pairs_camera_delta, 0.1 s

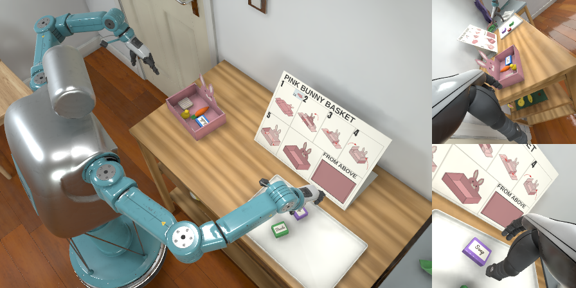R 279 195 1266, 10 55 83, 88 -44 19, 70, tips 15 4 124, 21 89 125, 4 89 126. L -287 -309 1615, 8 56 83, -87 -37 33, 72, tips 15 12 123, 16 -106 123, 7 -44 75. Base. Camera 1268, -8 -56 -83

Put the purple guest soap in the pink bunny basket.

R: position x=-4 y=-1 z=+17 grip=-6 thumb thumb_x=+0 thumb_y=+5 thumb_z=+0 index index_x=+0 index_y=-4 index_z=+0 middle middle_x=+0 middle_y=-4 middle_z=-1 | L: grip=-1 thumb thumb_x=+0 thumb_y=+0 thumb_z=+0 index index_x=+0 index_y=+0 index_z=+0 middle middle_x=+0 middle_y=+0 middle_z=+0 | base forward=+0 left=+0 turn_left=+0.0
